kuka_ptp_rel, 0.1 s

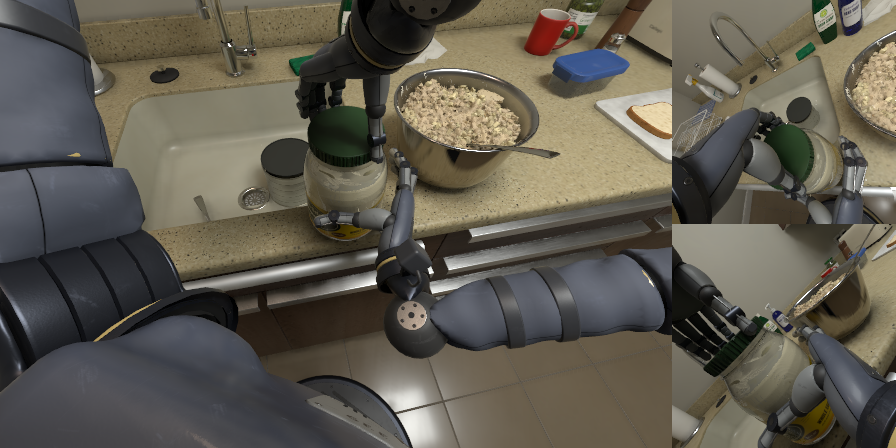R joints 87 3 -117 125 -20 -85 -168, 386 191 1010, 21 97 -10, 98 -20 10, 96, tips 15 -36 107, 21 130 107, 4 130 108, -13 130 104, -30 123 86. L joints 144 35 -117 126 -72 103 -39, 392 202 1101, 0 -1 -100, -41 -91 1, 94, tips 14 9 124, 22 -98 125, 4 -101 125, -12 -97 122, -28 -92 107. Torso joints 645. Camera 112 41 1346, 48 31 -82, 55 -83 0

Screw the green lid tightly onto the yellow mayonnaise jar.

R: SET_thumb({thumb_x -0.4, thumb_y 4.6, thumb_z 3.7})
R: SET_index({index_x 0.0, index_y -4.4, index_z 3.3})
R: SET_middle({middle_x 0.0, middle_y -3.9, middle_z 3.3})
R: SET_ring({ring_x 0.0, ring_y -3.8, ring_z 2.8})
R: SET_little({little_x 0.2, little_y -4.1, little_z 3.7})
L: PTP_REL {A1 -0.10, A2 -0.03, A3 -0.30, A4 0.24, A5 -0.21, A6 -0.33, A7 0.21}
L: GRIP(79.2)
